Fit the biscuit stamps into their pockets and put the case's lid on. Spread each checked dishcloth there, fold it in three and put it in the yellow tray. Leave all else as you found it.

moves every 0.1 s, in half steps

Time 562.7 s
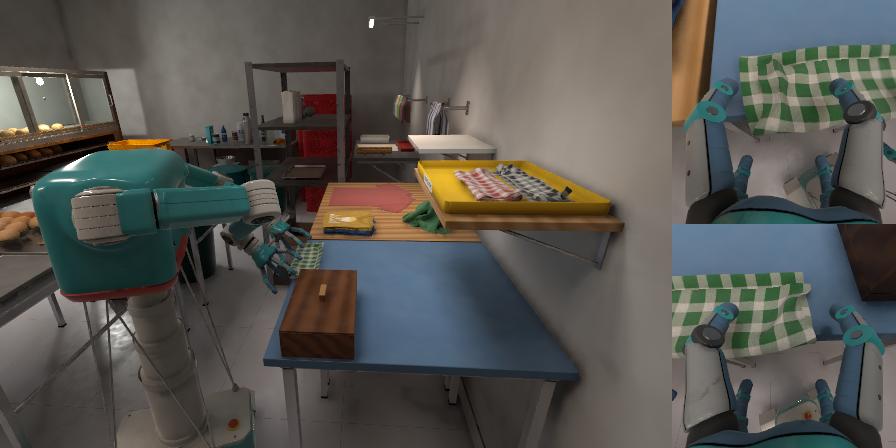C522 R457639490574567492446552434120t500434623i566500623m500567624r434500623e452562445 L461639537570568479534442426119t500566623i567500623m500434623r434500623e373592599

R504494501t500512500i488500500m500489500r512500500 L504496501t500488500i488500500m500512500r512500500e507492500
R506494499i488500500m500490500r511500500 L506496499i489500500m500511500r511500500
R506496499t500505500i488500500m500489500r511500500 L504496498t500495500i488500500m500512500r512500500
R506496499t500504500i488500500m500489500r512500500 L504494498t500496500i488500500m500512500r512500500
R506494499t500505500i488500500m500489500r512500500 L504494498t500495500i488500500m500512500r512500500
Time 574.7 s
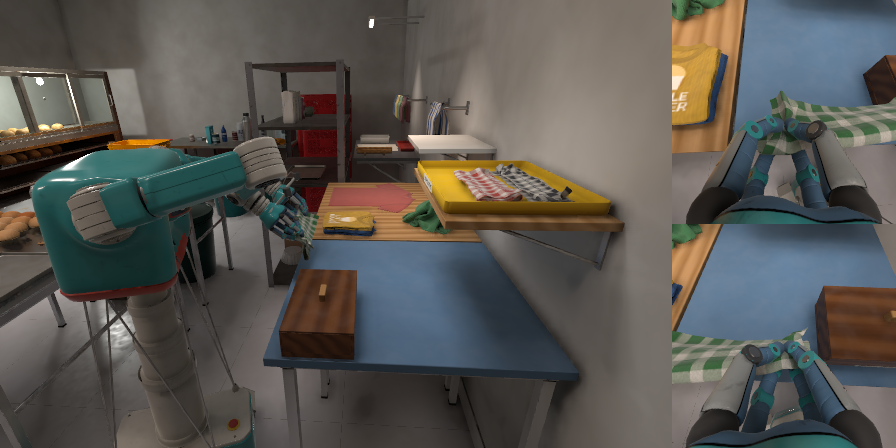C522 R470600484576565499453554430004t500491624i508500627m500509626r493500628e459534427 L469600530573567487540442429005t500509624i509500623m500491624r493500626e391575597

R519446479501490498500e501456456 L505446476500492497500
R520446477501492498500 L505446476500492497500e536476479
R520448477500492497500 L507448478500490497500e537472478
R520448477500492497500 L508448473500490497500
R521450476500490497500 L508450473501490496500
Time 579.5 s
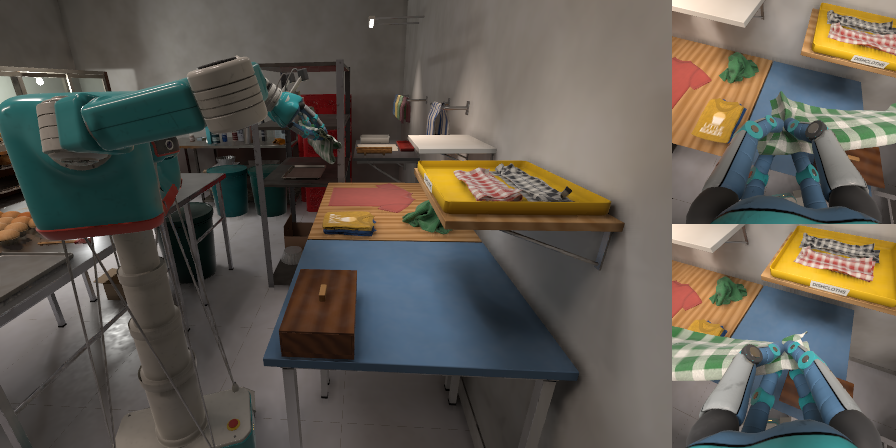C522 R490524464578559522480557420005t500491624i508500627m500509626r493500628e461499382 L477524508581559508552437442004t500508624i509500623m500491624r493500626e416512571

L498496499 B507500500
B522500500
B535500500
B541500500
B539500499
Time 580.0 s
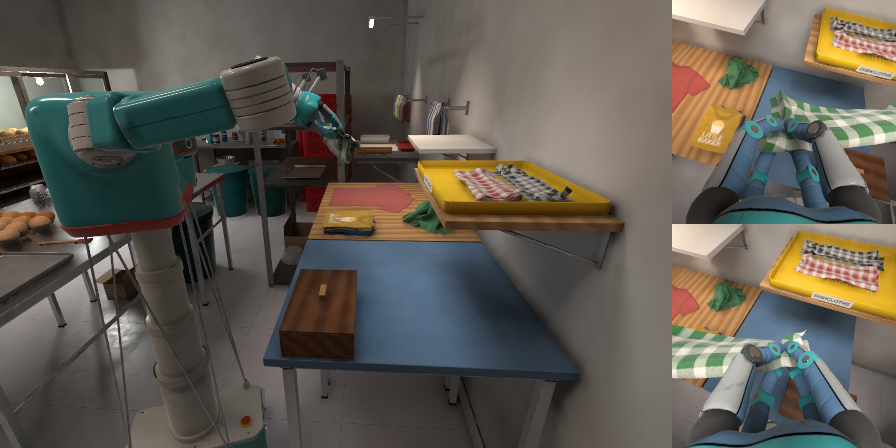C522 R503524468577559522479557420005t500491624i508500627m500509626r493500628e474499385 L490524512580559508552437442004t500508624i509500623m500491624r493500626e428512575

B530500499
B515500498
B509500491
B516500477
B525499460
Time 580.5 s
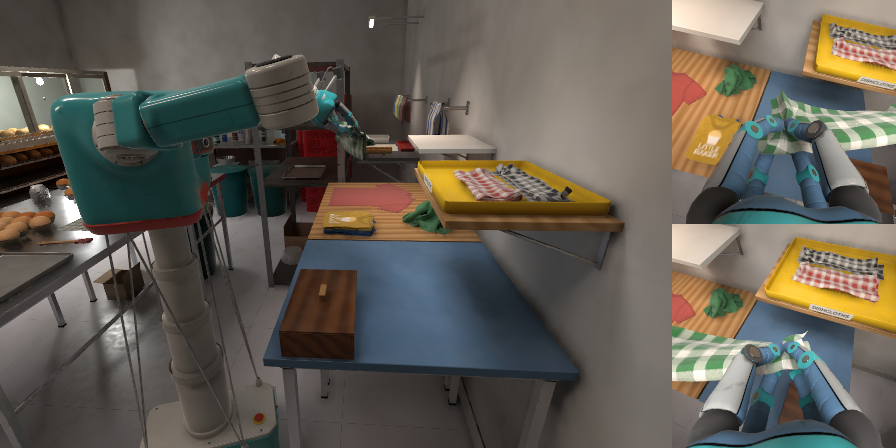C522 R511523467579558520478557421005t500491624i508500627m500509626r493500628e482499386 L499523512581558506550437441004t500508624i509500623m500491624r493500626e442511576

R514504498 L514504498 B533498446
B538498435
L497496498 B542496433
R497496498 B542493443
B540491452
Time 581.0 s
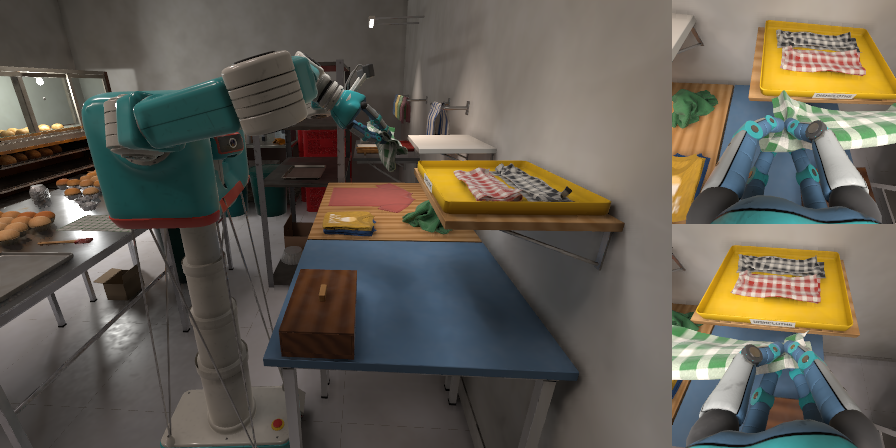C522 R528523438581559499458557429004t500491624i508500627m500509626r493500628e477499367 L528523484580559485534437430004t500508624i509500623m500491624r493500626e488511561

B535490463
R495496504 L496496502 B527489480
L494494505 B517487498
R492494504 L491494506 B507486514
hold
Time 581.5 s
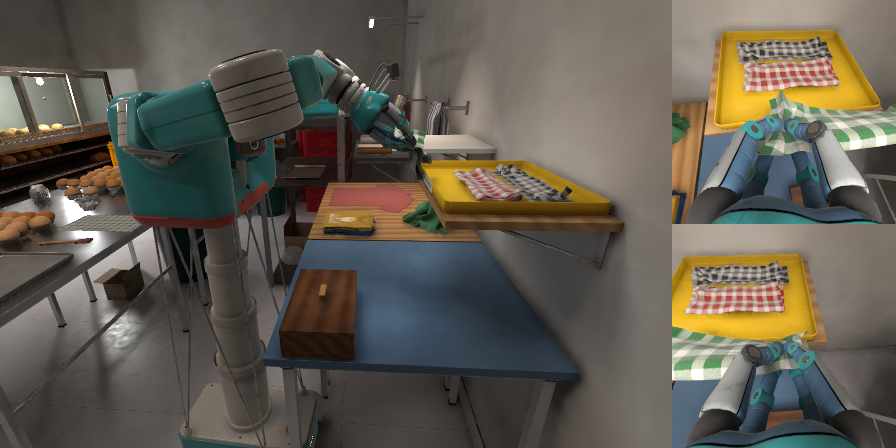C522 R537524425580559491450557435004t500491624i508500627m500509626r493500628e478499360 L542524470577559477526437427004t500508624i509500623m500491624r493500626e510511552

hold
hold
hold
hold
hold
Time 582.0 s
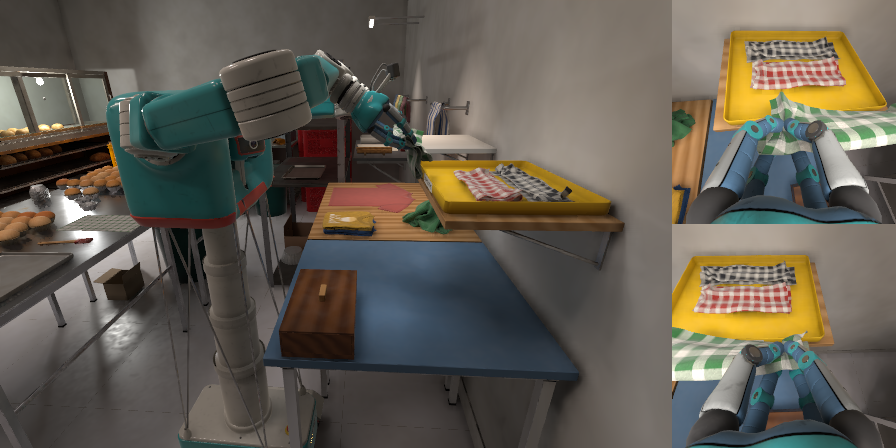C522 R537524427580559491451557434004t500491624i508500627m500509626r493500628e479499361 L542524472578559478527437427004t500508624i509500623m500491624r493500626e508512553

hold
hold
hold
R509498502 L509498502 B500500500
R520496500 L519496502
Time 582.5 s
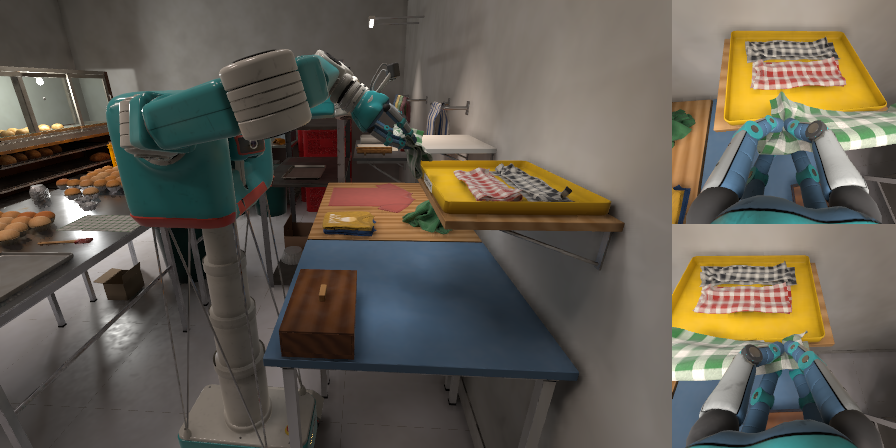C522 R538524427580559491451557434004t500491624i508500627m500509626r493500628e479499361 L542524472578559478527437427004t500508624i509500623m500491624r493500626e508512554

R533498500 L532496501
R542498501 L543496500
R546498502500500497500 L547498501500500497500
R546496502 L544496501
R544496501 L544496501
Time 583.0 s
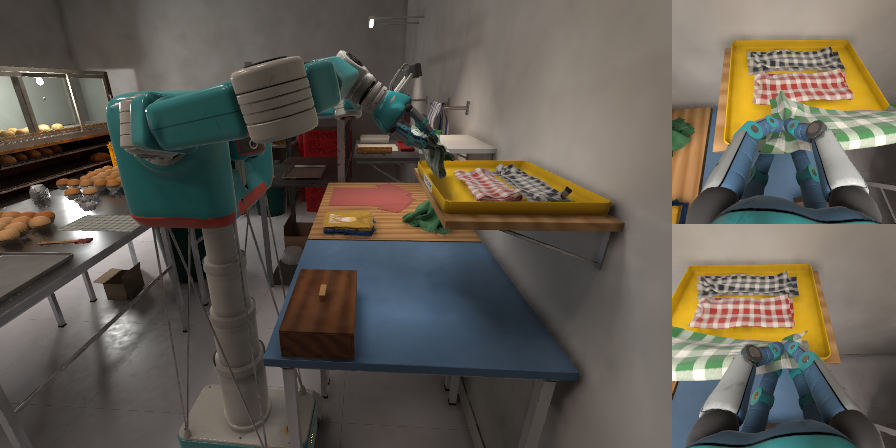C522 R549524427581558491451557434004t500491624i508500627m500509626r493500628e481501364 L554523472578558478526437427004t500508624i509500623m500491624r493500626e508512554

R544496501 L544496498
R546498499501500498500 L544496498
R547498501 L543496500
R546500499500500497500 L544500501500500497500
R543502500 L544504498
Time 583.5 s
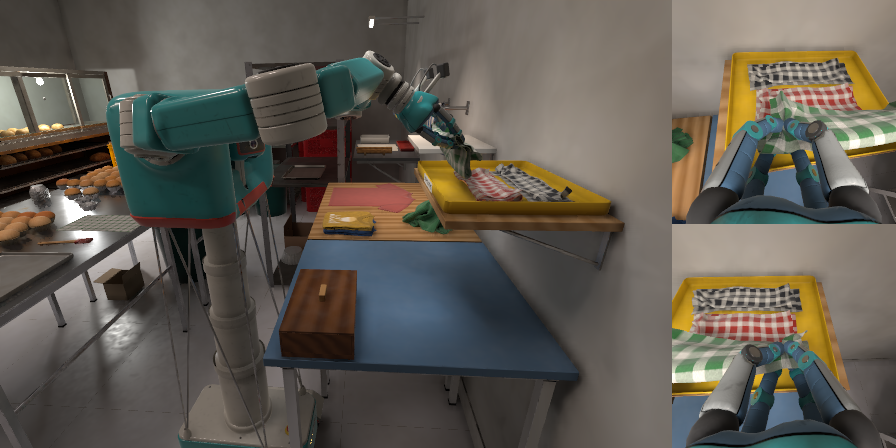C522 R563524427581558491452558434004t500491624i508500627m500509626r493500628e484503369 L567523472579557478526436427004t500508624i509500623m500491624r493500626e508512552

R544506498 L544508498
R545510497501498498500 L544510495500500497500
R544514495501498496500 L542514494
R538518496500500497500 L538516496
R527526498500500503500 L527524498502500501500
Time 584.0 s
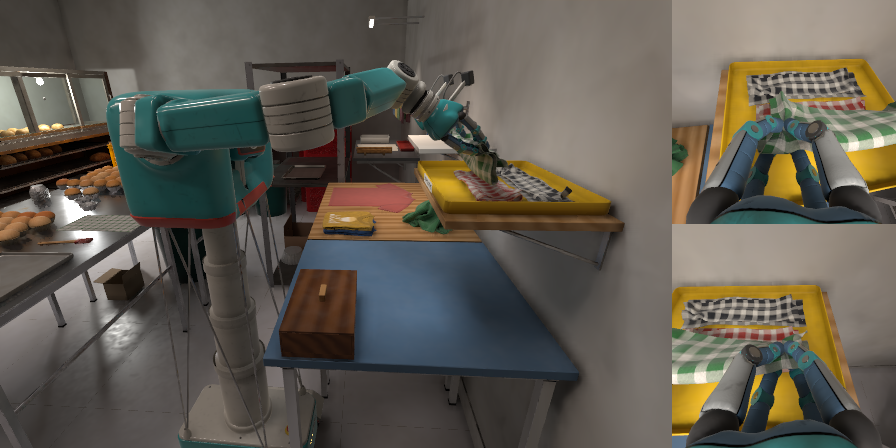C522 R575528426582556492453558434004t500491624i508500627m500509626r493500628e487506373 L579527471579557478525436427004t500508624i509500623m500491624r493500626e509514548

R516532499501500506500 L516534499501500506500
R506530499501500506500 L506532499501500506500
R498522499502500504500 L498522499502500504500
R496510502 L496510502500500503500
R496500502 L496502502
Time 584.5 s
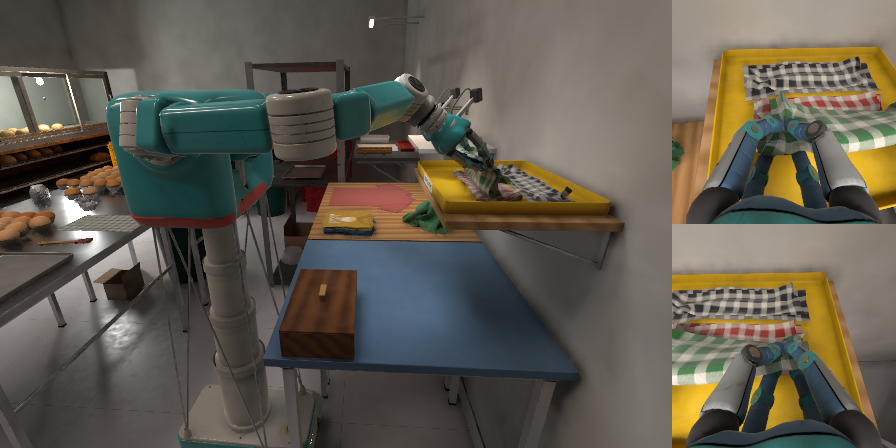C522 R578536425580560492451557434004t500491624i508500627m500509626r493500628e488509375 L581535471577560478528438427004t500508624i509500623m500491624r493500626e509517546

R497496500
hold
hold
hold
L497494500
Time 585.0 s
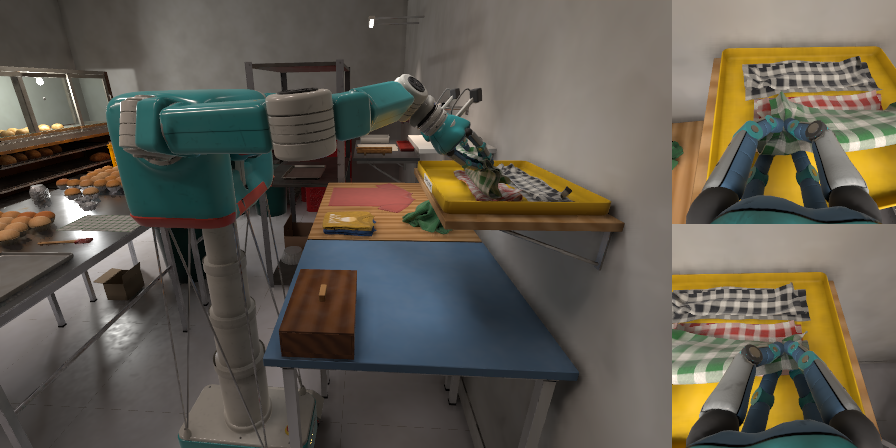C522 R578536425580560492451557434004t500491624i508500627m500509626r493500628e488509375 L581535471577560478528438427004t500508624i509500623m500491624r493500626e509517546

hold
hold
hold
hold
hold
R494500501499500502500 L494500501502500501500
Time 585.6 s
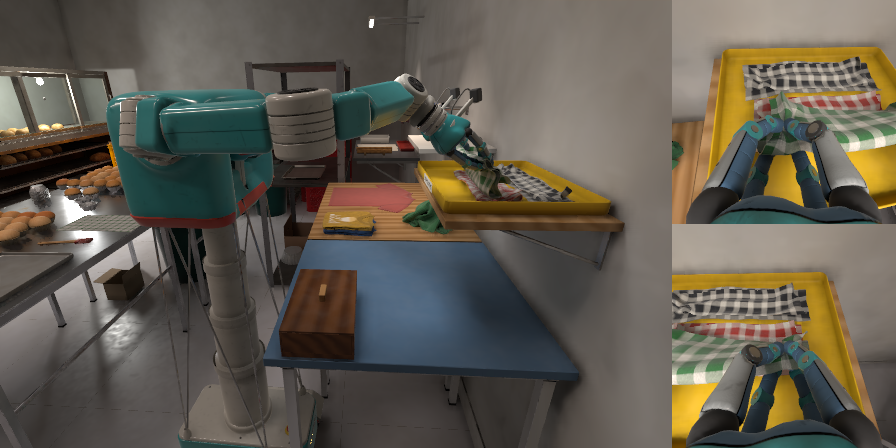C522 R578536425580560492451557434004t500491624i508500627m500509626r493500628e488509375 L581535471577560478528438427004t500508624i509500623m500491624r493500626e509517546

R492504501499500504500 L490504500502500504500
R488508503500500507500 L486508502501500506500
R483512502501500508500 L483512502501500508500
R482512501501500508500 L483512502501500508500
R482512501500500510500 L483510500501500508500
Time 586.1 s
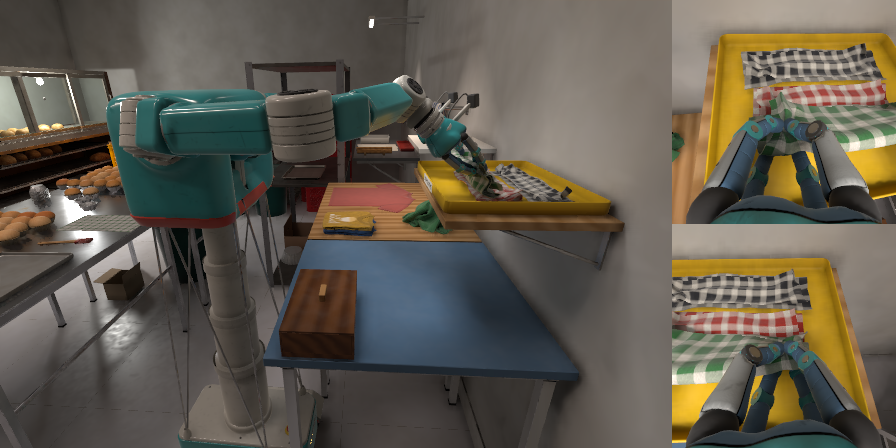C522 R574539426576565492447554434004t500491624i508500627m500509626r493500628e488510374 L578538471573565479532441426004t500508624i509500623m500491624r493500626e509518547

R483510502500500510500 L482510501503498510500
R483510502500500510500 L480510503503498510500
R480510503502500511500 L480510503502500511500
R479508501503500512500 L480508503503500512500
R479506501500500513500 L480506503503498512500
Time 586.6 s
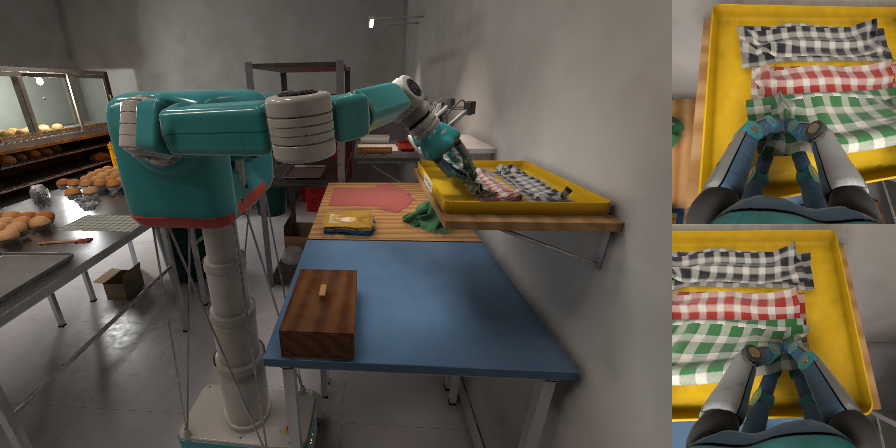C522 R570543426568573493442549435004t500491624i508500627m500509626r493500628e488510374 L573542472566573481538446425004t500508624i509500623m500491624r493500626e509518546

R480506500500500513500 L480506500502498511500
R483506502501500508500 L484506501501500508500
R487504500501502506500 L489504502502500507500
R492500501501500506500 L492500501
R497496500500500503500
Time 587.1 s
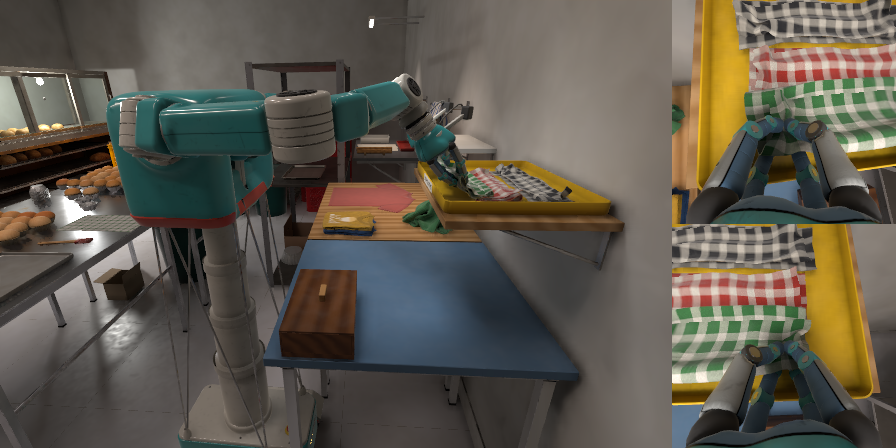C522 R566545427562578493438544435004t500491624i508500627m500509626r493500628e488510374 L570544472561578483543450425004t500508624i509500623m500491624r493500626e509518546

hold
L499496502
hold
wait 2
Rt500515491i473500483m500478484r527500483 L499496502t500471477i464500466m500539463r541500459
R497496498t500503496i490500492m500492492r510500492 L498494503t500487489i481500484m500521482r522500480
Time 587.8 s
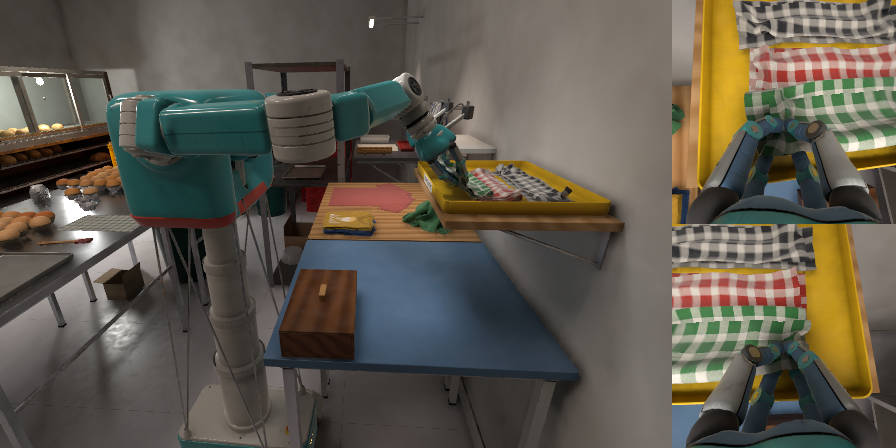C522 R566545427562578493438544435005t500491624i508500627m500509625r493500628e488510374 L570544472561577483543450425004t500508624i509500623m500491624r493500626e509518546

R496496495t500489498i509500495m500509497r490500496 L498494503t500508497i506500497m500495496r493500494
R496494495t500485499i516500496m500515498r482500496 L498494503t500516499i516500500m500484499r482500497
Rt500485500i517500497m500517500r481500496 L499496504t500517501i518500501m500483500r480500498
R497494498t500492500i512500499m500512500r487500498 L498496506i514500502r484500501
R498494496t500498500i505500500m500505500r495500500 L496496505t500503501i505500501m500495501r494500501
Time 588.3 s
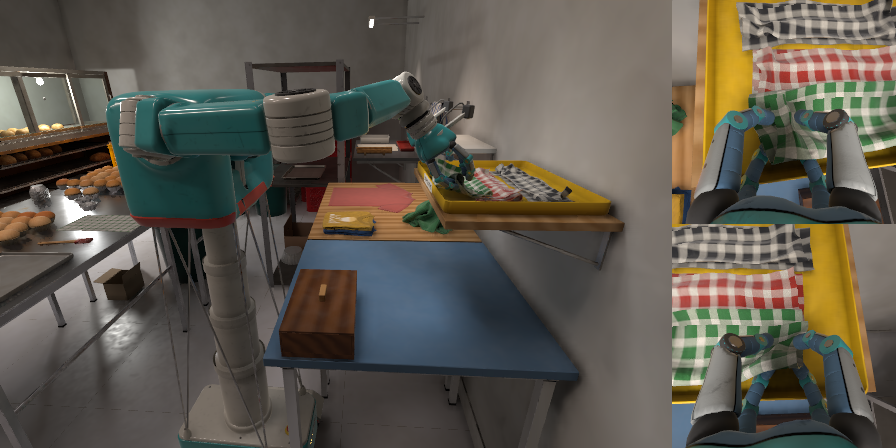C522 R566544426562578493438544435036t500475623i524500622m500524623r476500622e487510373 L570544473561577483543450425037t500525623i525500622m500476622r476500622e509518547

R498494496i501500501m500501500 L498494503
L498494503r501500501
R497496498 L498494503t500499500i499500500m500501500
R497494498 L498496503
R498494496 L498494503
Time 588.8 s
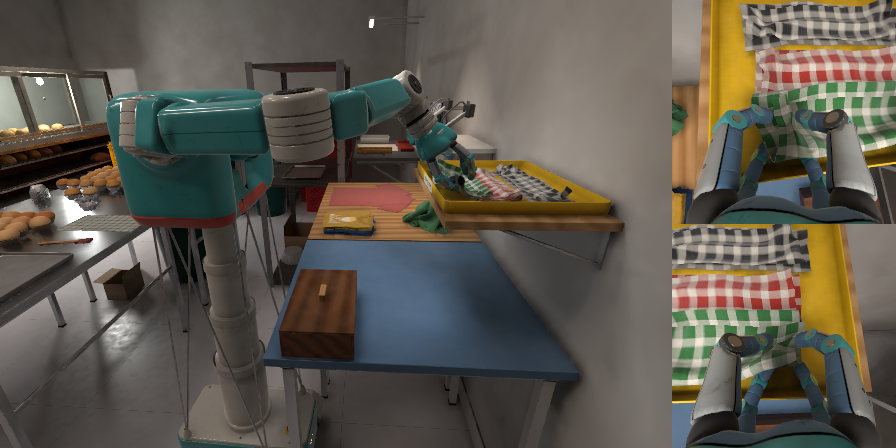C522 R566544425562578493438544435037t500475623i525500623m500525623r475500623e487509372 L570543474561577483543450425037t500525623i525500623m500475623r475500623e509517548

R498494496 L499494504
hold
R497496498 L498496503
hold
hold
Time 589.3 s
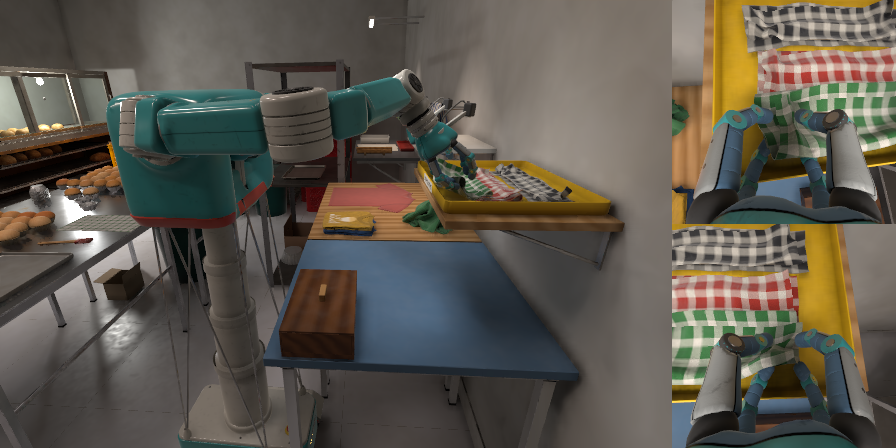C522 R566543424562578493438544435037t500475623i525500623m500525623r475500623e487509372 L570542475561577483543450425037t500525623i525500623m500475623r475500623e509517548

hold
R496496499 L495496504
R491496496 L493496510
R486494492 L489496514
R486494489 L488494516
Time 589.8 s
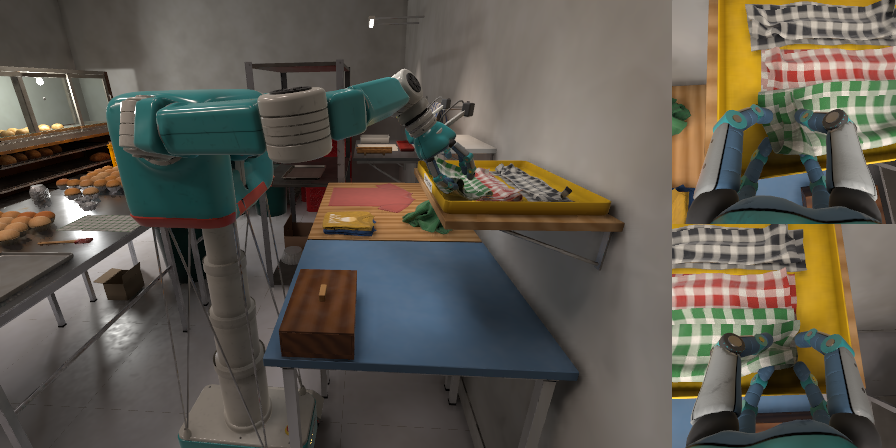C522 R565543423562578493438544435037t500475623i525500623m500525623r475500623e486509370 L569542477561577483543450425037t500525623i525500623m500475623r475500623e508517550

R486494489 L487494518
R484494488 L486494519
R483492490 L486492519
R483490490 L487490518
R484490488 L485490516
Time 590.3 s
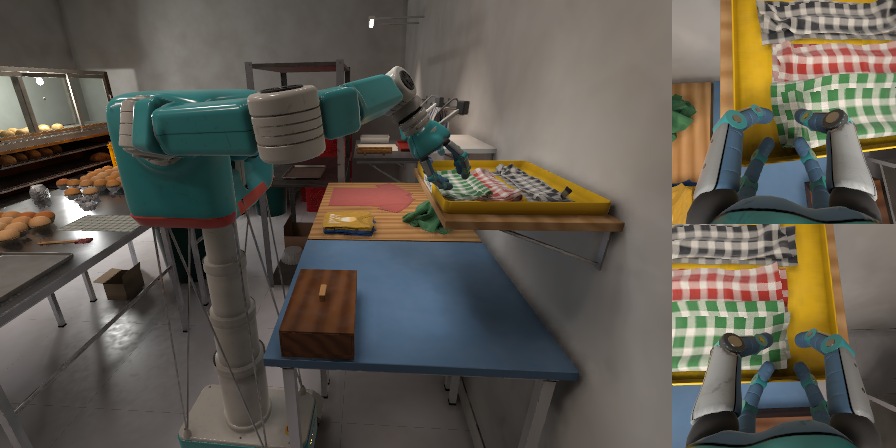C522 R561542420562578493438544435037t500475623i525500623m500525623r475500623e484508366 L566541482561577483543450425037t500525623i525500623m500475623r475500623e508517556

R484490488 L487488518
R484488491 L488488516
R484486491 L489486514
R488482493 L489482512
R488478496e493484492 L490478507
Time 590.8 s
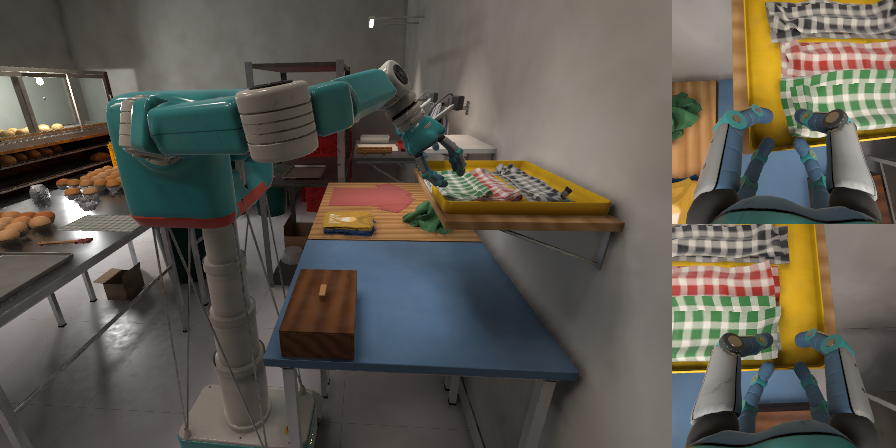C522 R557539417562578493438544435037t500475623i525500623m500525623r475500623e482507363 L563538486561577483543450425037t500525623i525500623m500475623r475500623e507516560

R490474497 L492476504
R490476497 L492476504
R492478497 L492476504
R492476497 L492476504
R491476496 L492476504
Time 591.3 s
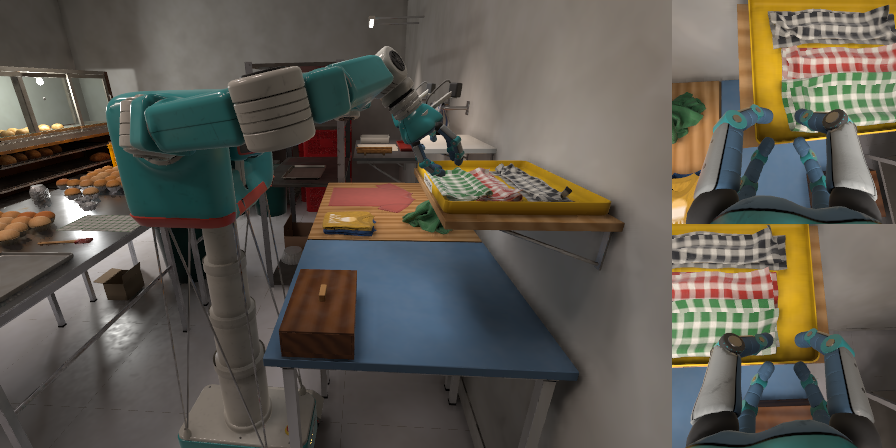C522 R555533416562578493438544435037t500475623i525500623m500525623r475500623e480503362 L562533487561578483543450425037t500525623i525500623m500475623r475500623e507513561

R490478497 L492478504
R491482498 L493480502
R496484499 L496484502
R497490500
hold
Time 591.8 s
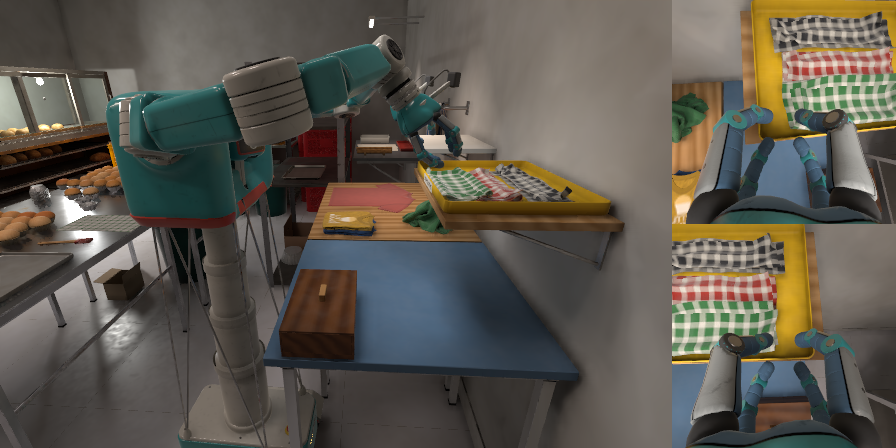C522 R554529415562578493438544435037t500475623i525500623m500525623r475500623e480501361 L561529487561577483543450425037t500525623i525500623m500475623r475500623e507511561

hold
hold
R492496501500500497500t500495500i505500500m500504500r496500500 L492496501t500504500i504500500m500496500r496500500
R486492502t500487500i513500500m500513500r487500500 L485492504498500499500t500513500i512500500m500488500r488500500
R479490501500500497500t500480500i521500500m500520500r479500500 L480490507498500496500t500520500i520500500m500480500r480500500
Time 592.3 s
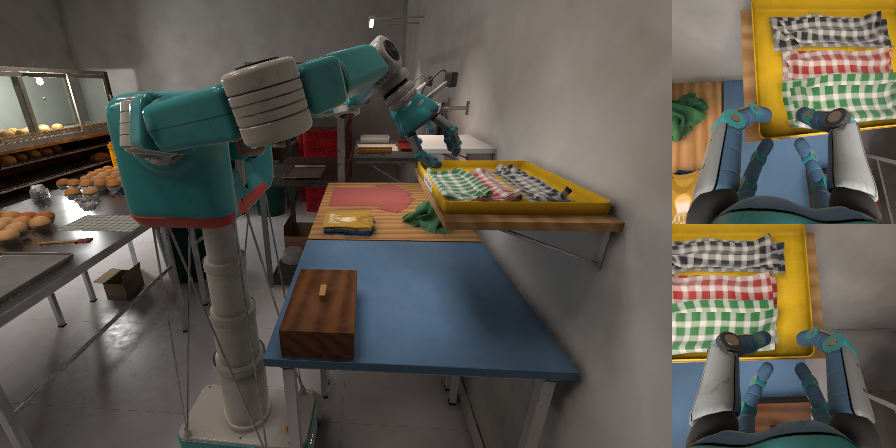C522 R553529416563577493438545435047t500470623i529500623m500530623r471500623e479501361 L559528488561577483543450425046t500530623i529500623m500471623r471500623e506511562

R475488503499500494500t500476500i525500500m500525500r474500500 L477488507t500524500i525500500m500475500r475500500
R474488505499500494500t500474500i527500500m500527500r473500500 L475488506500500497500t500526500i527500500m500473500r473500500
R474488505501500496500t500473500i528500500m500528500r472500500 L475488506499500494500t500526499i528500499m500472499r472500499
R475488503501500496500t500483500i520500499m500521499r480500499 L474488508499500494500t500520499i521500499m500479499r479500499
R473488502498500496500m500511499 L472488507498502496500
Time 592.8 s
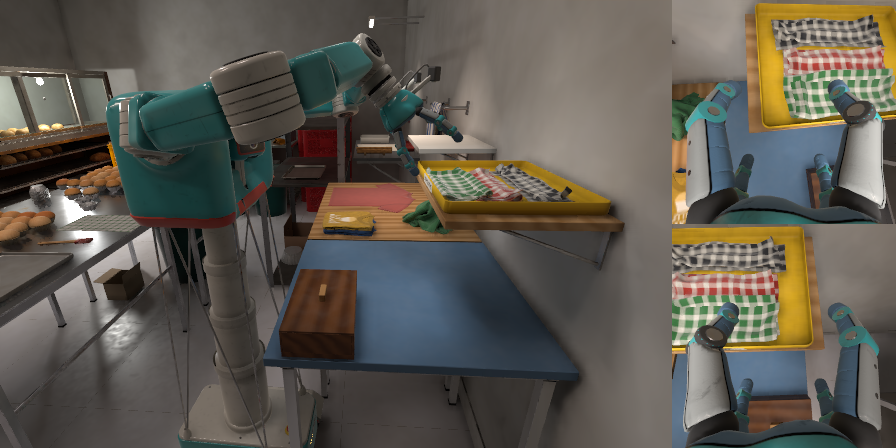C522 R547526417566574493440547435125t500431624i569500624m500569623r431500624e477500358 L553526490564574482540447425124t500569623i568500623m500432624r432500624e505510566

R472488504498500496500t500496499 L474488505498502496500
R474486505501500496500t500498500 L475488506501500496500
R474488505501500496500i501500500 L474488508501500496500
R472488504499500494500 L474488508498500496500
R474488505499500494500 L474488508498500496500
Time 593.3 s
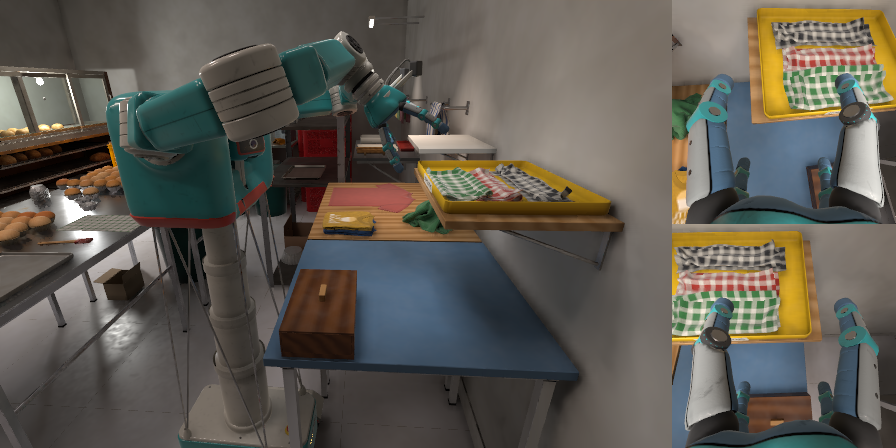C522 R540524418570571493443549435126t500427624i573500623m500572623r428500623e475498356 L547523491567571481537445426126t500573623i572500623m500428623r428500623e504509570

R474488505 L475488506498500496500
R475488503498500496500 L475488506499500494500
R475488503499500494500 L475490506
R474488505499500494500 L474488508500500497500
R472488504 L474488508498500496500
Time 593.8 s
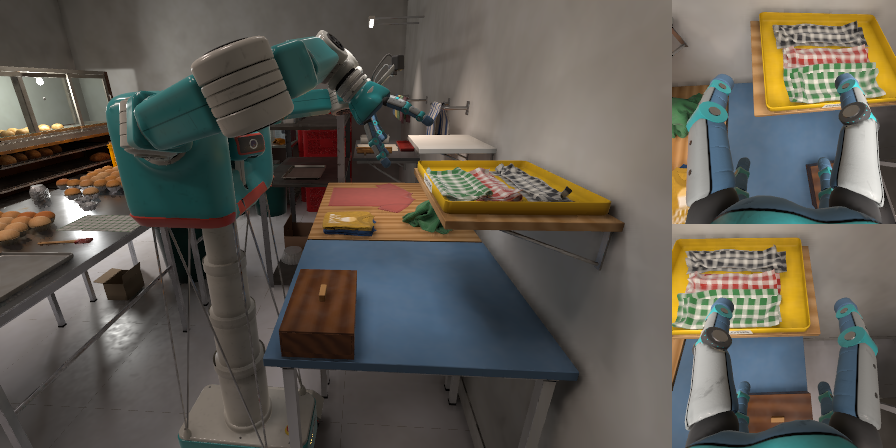C522 R533521419573568492445552434126t500427624i573500623m500572623r428500623e474497355 L540521493570569480535443426126t500573623i572500623m500428623r428500623e503508572

R474488505501500496500 L475488506499500494500
R474488505499500494500 L475488506499502494500
R475488503499500494500 L475488506
R475488503 L477490507500500497500
R479490504500500497500 L479490504500500497500
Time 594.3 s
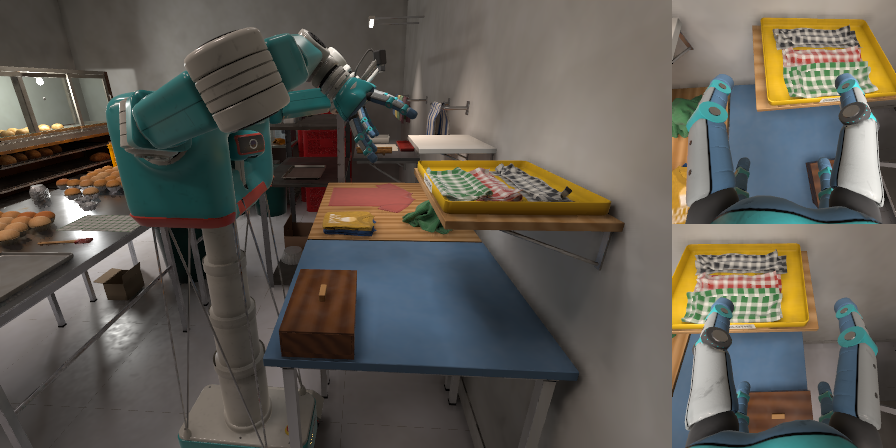C522 R527518420576565493447554434126t500427624i573500623m500572623r428500623e473495354 L534519495573565479532441426126t500573623i572500623m500428623r428500623e502507574

R484492501500500497500 L485492504500500497500
R492496501 L490494503
hold
hold
hold
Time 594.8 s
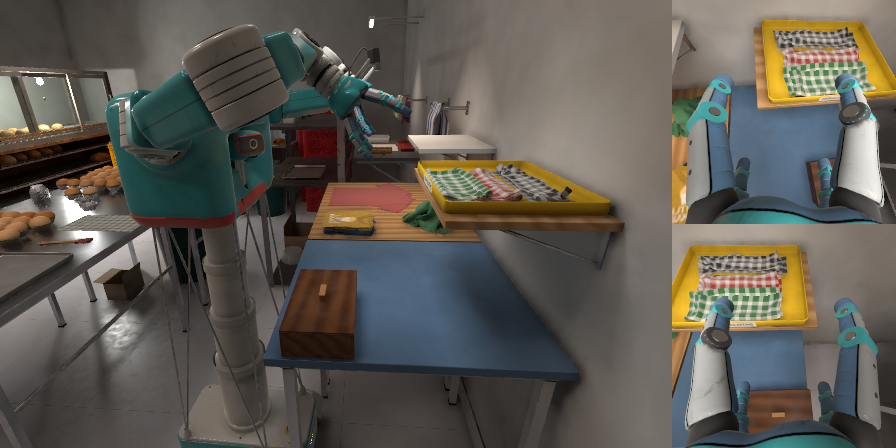C522 R525518421576564492448554434126t500427624i573500623m500572623r428500623e472495354 L532518496573565479532440427126t500573623i572500623m500428623r428500623e502507575

R497496500
hold
hold
hold
hold
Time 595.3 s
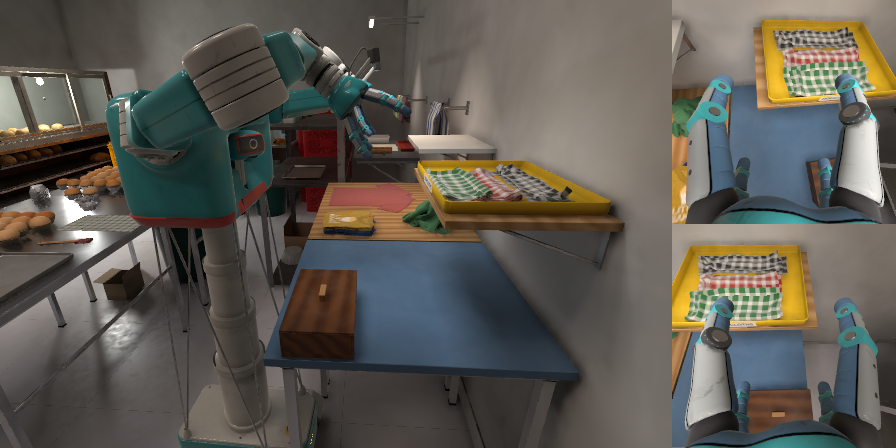C522 R525518421576564492448554434126t500427624i573500623m500572623r428500623e472494354 L532518496573565479532440427126t500573623i572500623m500428623r428500623e502507575

hold
hold
hold
hold
hold
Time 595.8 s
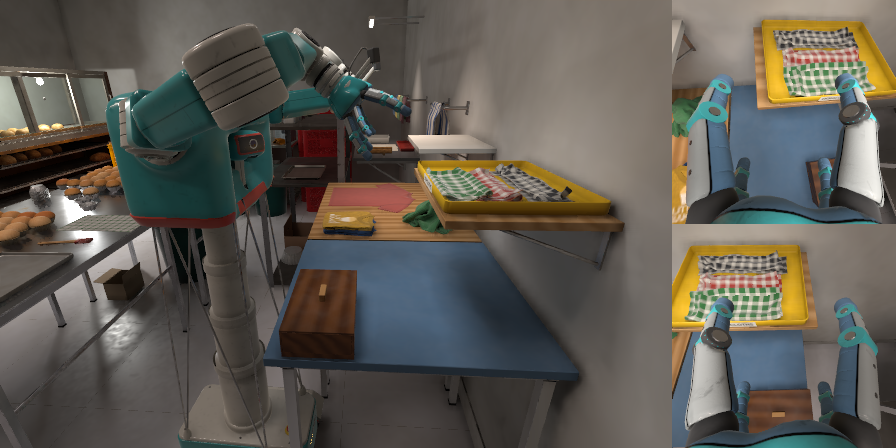C522 R525518421576564492448554434126t500427624i573500623m500572623r428500623e472494354 L532518496573565479532440426126t500573623i572500623m500428623r428500623e502507575

hold
hold
hold
hold
hold
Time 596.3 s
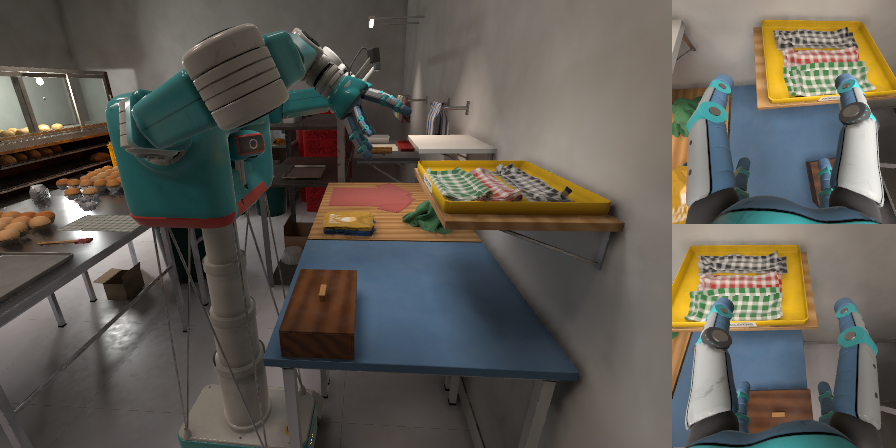C522 R525518421576564492448554434126t500427624i573500623m500572623r428500623e472494354 L532518496573565479532440426126t500573623i572500623m500428623r428500623e502507575

done
